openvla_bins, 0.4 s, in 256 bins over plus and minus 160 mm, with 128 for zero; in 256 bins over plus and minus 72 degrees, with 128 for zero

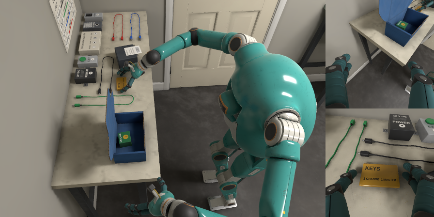R -224 -145 1418, -75 47 47, -19 -82 54, 105, tips 0 -61 145, 12 60 146, -12 60 146. L -62 306 933, -53 1 85, 71 -55 45, 126, tips 0 75 145, 12 -74 147, -12 -74 147. Base. Camera 1047, 1 -62 -78

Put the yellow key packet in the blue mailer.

128 132 133 128 128 128 210 128 128 128 128 128 128 128 128 128 128 128 128 128 128 128 255 128 128 128 128 128 128 128 128 128 128 128 128
